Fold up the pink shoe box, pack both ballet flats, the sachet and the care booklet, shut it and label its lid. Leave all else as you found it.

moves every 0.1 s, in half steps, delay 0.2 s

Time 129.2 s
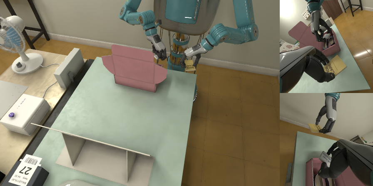C551 R521676459500600500552500414018t517524606i517569607m506544563e476654538 L561676444500600500600500507038t514482624i521430625m504427625e642654479

B506451516
B505457514
B504464511
B503472508
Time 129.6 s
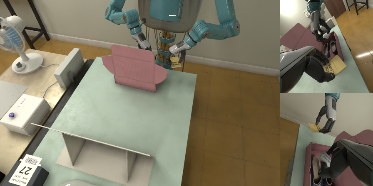C551 R502677464500600500556500417018t517524606i517569607m506544563e454654540 L544676451500600500599500512038t514482624i521430625m504427625e622654490

B502480506
B501488504
hold
hold
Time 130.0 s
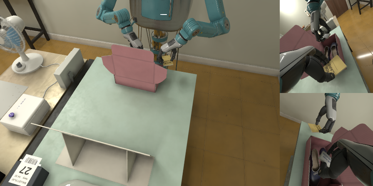C551 R493676466500600500558500419018t517524606i517569607m506544563e442654541 L534676454500600500599500515038t514482624i521430625m504427625e611654495

B500500500
B503498503
B509496509
B512495511
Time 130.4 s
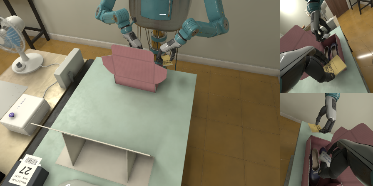C551 R492676466500600500559500419018t517524606i517569607m506544563e441654541 L534676454500600500599500515038t514482624i521430625m504427625e610654496

hold
hold
hold
hold
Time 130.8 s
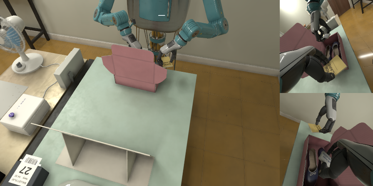C551 R492677462500600500560500420018t517524606i517569607m506544563e439654536 L533677451500600500598500518038t514482624i521430625m504427625e609654494

hold
hold
hold
hold
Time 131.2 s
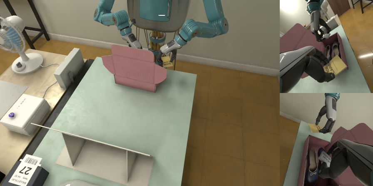C551 R492677462500600500560500420018t517524606i517569607m506544563e439654536 L534677451500600500598500518038t514482624i521430625m504427625e610654495

Re476482492
Re453462485
Re443448480
Re447446478
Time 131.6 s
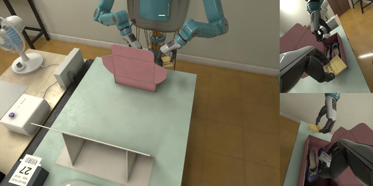C551 R492676462500600500560500420018t517524606i517569607m506544563e434650534 L534676452500600500598500518038t514482624i521430625m504427625e610654495

R500500500e453444479
Re459442477
Re465442478
Re477460486
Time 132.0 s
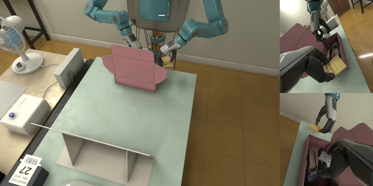C551 R492677462499600500560500420018t517524606i517569607m506544563e427642531 L534677452500600500598500518038t514482624i521430625m504427625e610654495

hold
hold
hold
Le513490491
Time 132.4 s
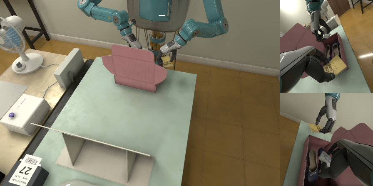C551 R492676462500600500560500420018t517524606i517569607m506544563e422633528 L534676452500600500598500518038t514482624i521430625m504427625e610654495

Le532468478
Le544450467
Le545444465
Le539442465
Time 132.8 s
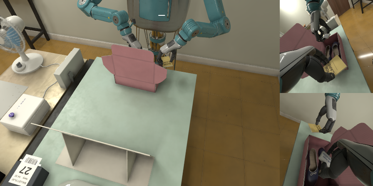C551 R492677462500600500560500420018t517524606i517569607m506544563e422634528 L533676452500600500598500518038t514482624i521430625m504427625e612651492

Le534442466
Le528442470
Le522442471
Le518442473
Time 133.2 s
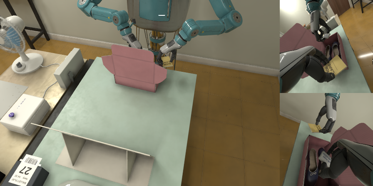C551 R492677462500600500560500420018t517524606i517569607m506544563e422634528 L533676452501600500598499518038t514482624i521430625m504427625e620639485

Le514446475
Le510448477
hold
hold
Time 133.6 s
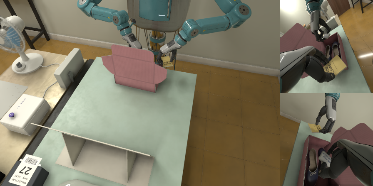C551 R492676462500600500560500420018t517524606i517569607m506544563e422633528 L534676452500600500598500518038t514482624i521430625m504427625e624627479

hold
R496504496
R480522469500496500500
R464544441500490500500
